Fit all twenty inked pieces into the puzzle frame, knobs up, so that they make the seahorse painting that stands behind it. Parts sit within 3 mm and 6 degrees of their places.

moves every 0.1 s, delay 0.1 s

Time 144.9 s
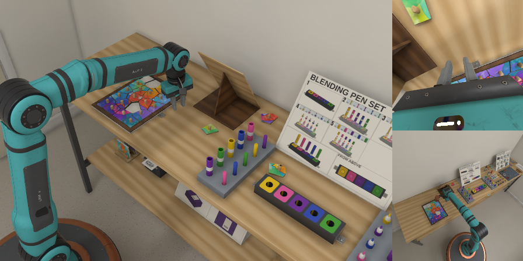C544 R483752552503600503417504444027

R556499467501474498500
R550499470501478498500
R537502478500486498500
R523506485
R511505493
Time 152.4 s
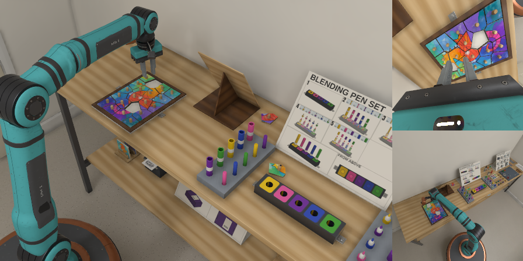C544 R452733576500600501412500452027

R523498426499536500500
R528499428499536499500
R534499430500536499500
R538499432500536499500
R543499435499536500500
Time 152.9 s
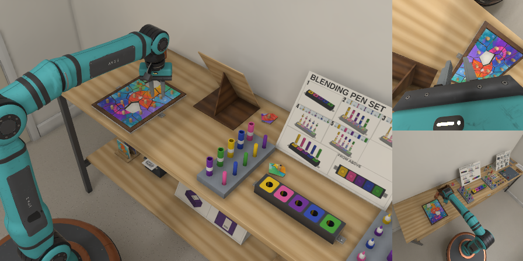C544 R464732544500600501400500507027

R548499439499536500500
R553500443499535500500
R557499447499535499500
R561499451499536499500
R564499455499536499500
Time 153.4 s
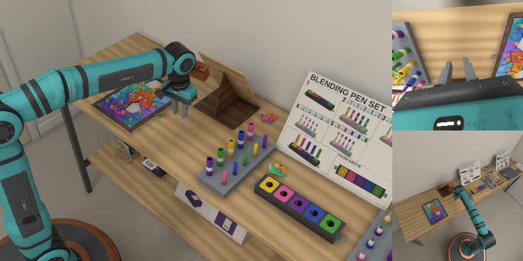C544 R486732518499600501419499559027

R568499460499536499500
R570500464499535499500
R572499468499536499500
R573499471499536499500
R574499474499536499500
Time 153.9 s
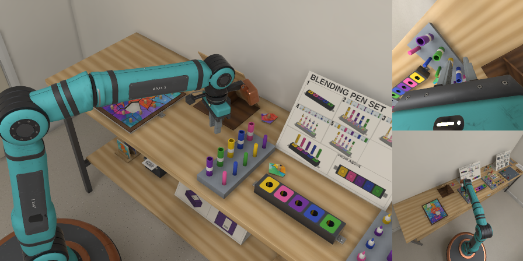C544 R516732500500600501464499593027

R575501477499535500500
R575503479500536500500
R575508481500536499500
R572517482500536499500
R567527483499535499500
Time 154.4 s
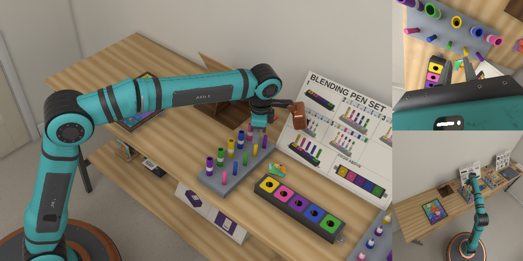C544 R549734490500600501519499598027

R554539487499532500500
R537545491499528500500
R519541496500518499500
R508532498
R501517500
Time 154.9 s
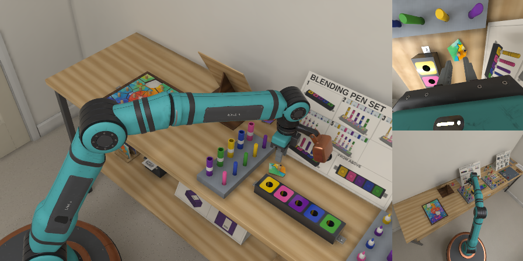C544 R568750485499600500557500582027

hold
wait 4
R499499500
R499499501
hold
R499499501
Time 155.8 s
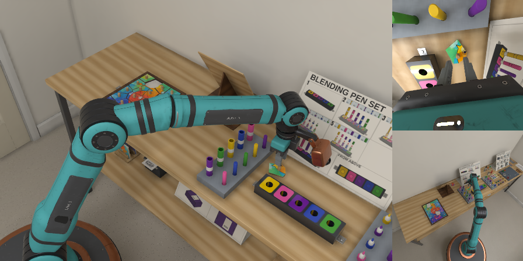C544 R569755485500600500558499581027

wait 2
R500508500
R500518500
R500524500
R500522500
R500515500
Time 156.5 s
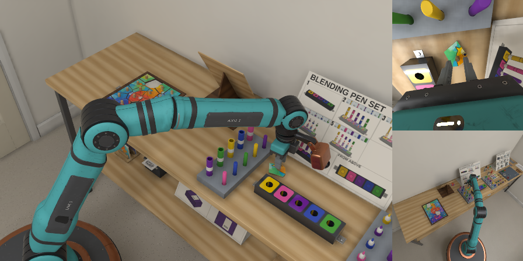C544 R569760485500600500558500581027

R499509500
R499504500
hold
hold
R499499499500500500473
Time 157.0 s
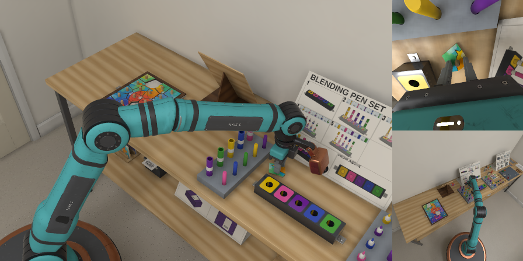C544 R569765485500600500558499581027

hold
hold
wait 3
R499487501
R499473501
R496453503500495500500
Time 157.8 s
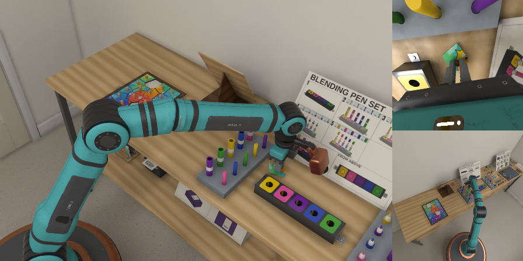C544 R569765485500600500558500581011

R493440506500488500500
R486431512500475500500
R480429519500464500500
R471433527500457500500
R465440534500455500500
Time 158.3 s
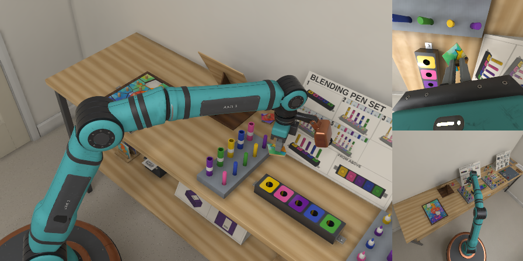C544 R565739489500600500535500593011

R457449541500455500500
R453457545500456500500
R449466549500456500500
R447473551501456501500
R445480553501455501500
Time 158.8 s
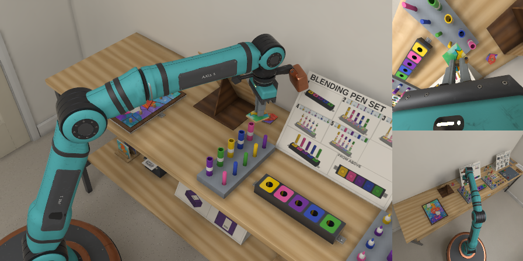C544 R547717507501600499467501594011

R445484554501455501500
R444489555500455500500
R444493555500456500500
R443496554501456500500
R443498554501456501500
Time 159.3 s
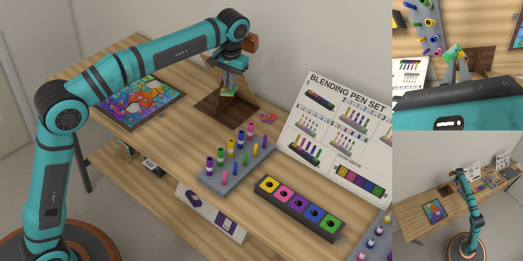C544 R523710532501600499414501550011

R443499554501455501500
R444500555500455501500
R444502555500455501500
R444503555500456501500
R444507554501456501500
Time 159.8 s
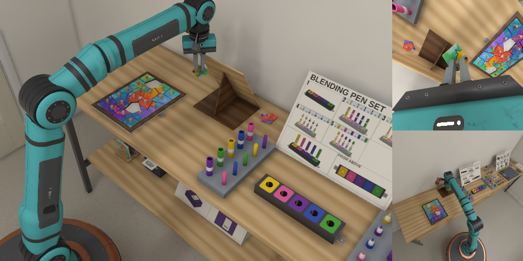C544 R498710557501600499402501483011

R444510554501456501500
R445515553501455501500
R446520553500455500500
R447527551500455500500
R449534549500456501500
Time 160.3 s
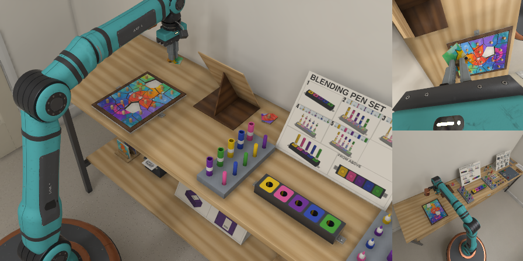C544 R474715582501600500436500423011

R454543544500456501500
R460552539500456501500
R468561530501455501500
R476564522501457501500
R486561512501465500500
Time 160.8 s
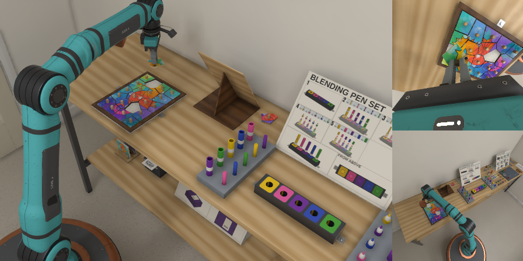C544 R454735601500600500500500400011

R492553506500476500500
R497539501500487500500
R498526500
R499513499
hold
